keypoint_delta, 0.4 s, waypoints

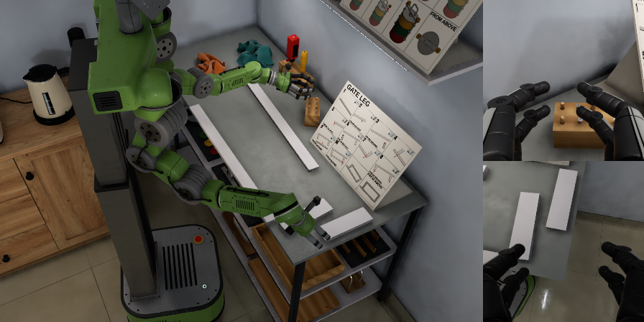R 210 1311 923, 39 87 32, 63 0 -77, 100, tips 18 -58 146, 18 58 147, -18 58 147, -18 -58 147. L 281 1339 1675, 96 26 -12, -13 0 -99, 34, tips 19 24 147, 18 -26 146, -18 -26 147, -18 26 146. Base. Camera 1463, -1 73 68, 100 1 0

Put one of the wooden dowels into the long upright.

R500500500497500504502500497t500500501i500500500m500500500r500499500 L508519500502500521497500482t500490500i500512499m500512499r500489500 B500500500
